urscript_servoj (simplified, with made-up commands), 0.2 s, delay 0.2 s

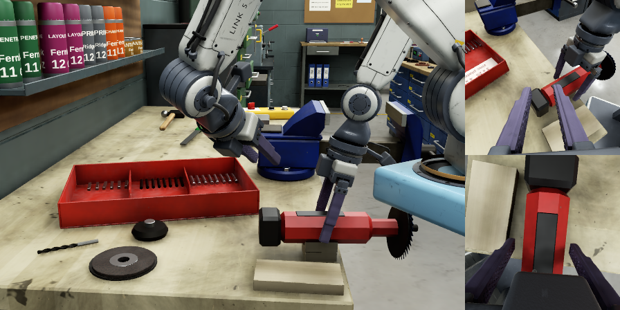R joints -53 45 112 13 10 -19, 556 190 63, 12 22 -97, 85 -52 -1, 80. L joints 56 33 121 49 70 28, 572 314 212, 36 -73 -59, -88 -48 5, 32. Torso joints 824. Camera -110 771 444, 83 -48 -27, -50 -86 0
right: servoj([-0.9164, 0.7830, 1.9488, 0.2315, 0.1676, -0.3287])
right: rq_move(0)
left: servoj([0.9806, 0.5706, 2.1159, 0.8479, 1.2140, 0.4854])
left: rq_move(154)
set_torso([0.824])

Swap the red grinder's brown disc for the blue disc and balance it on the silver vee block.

right: servoj([-0.9086, 0.5627, 2.0419, 0.1476, 0.2851, -0.2492])
left: servoj([0.9809, 0.5698, 2.1158, 0.8476, 1.2144, 0.4859])
